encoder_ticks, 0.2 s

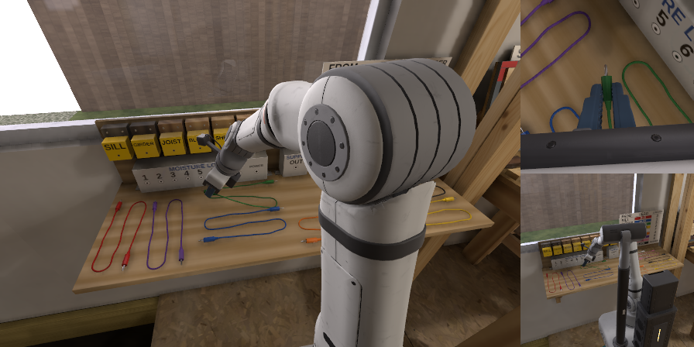R joints -14 9 115 35 39 -71, 529 203 58, 25 44 -86, 87 -49 0, 11. Torso joints 270. Base. Head -9 38. Camera 9 137 514, 78 -12 -61, -15 -99 0
1886,2152,3359,2449,2496,1240,11,270,0,0,2048,1949,2478

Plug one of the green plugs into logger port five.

1843,2135,3372,2370,2418,1466,0,270,0,0,2048,1948,2478
